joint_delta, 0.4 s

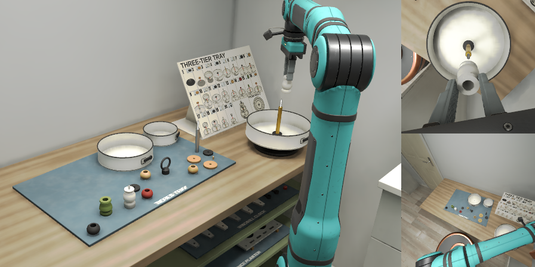R joints 1 -3 96 0 87 84, 628 -12 1026, 0 0 -100, 100 8 0, 30. Camera -835 310 1497, 90 -2 -43, 0 -100 4

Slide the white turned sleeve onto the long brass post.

R505504499498496490491
